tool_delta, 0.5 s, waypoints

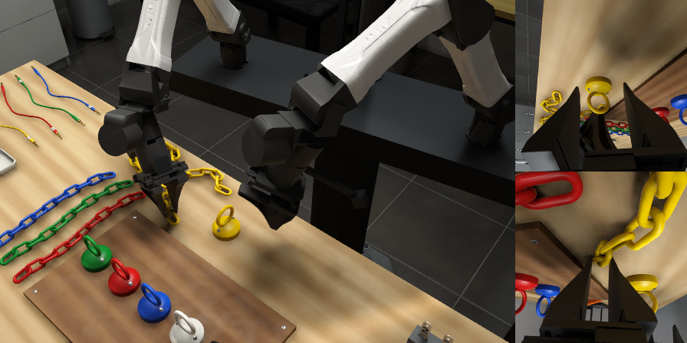R -190 746 686, 29 82 -49, 86 0 52, 20. L 22 681 614, -44 89 12, -20 3 -98, 50. Camera 1543, -2 69 73, 100 2 0

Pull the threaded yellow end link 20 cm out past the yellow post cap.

R490514500489490498490 L482501506508486508492
